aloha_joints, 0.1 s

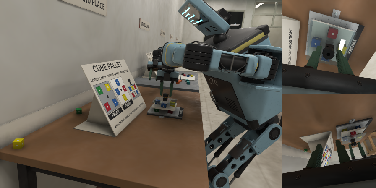R joints 138 88 -104 134 -72 49 -23, 416 -253 144, 31 62 -72, -89 45 0, 34. L joints 128 13 -91 109 95 -89 -19, 406 -11 103, 2 1 -100, -91 42 -1, 38. Torso joints 331. Base. Camera 754 980 352, -20 -95 -24, -98 20 5
[2.236, 0.224, -1.586, 1.906, 1.653, -1.553, -0.328, 0.35, 2.407, 1.541, -1.810, 2.346, -1.264, 0.861, -0.403, 0.31, 0.331, 0.000, 0.000, 0.000]

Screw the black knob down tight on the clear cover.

[2.254, 0.225, -1.597, 1.905, 1.670, -1.538, 0.131, 0.35, 2.412, 1.541, -1.806, 2.347, -1.261, 0.865, -0.401, 0.31, 0.329, 0.000, 0.000, 0.000]
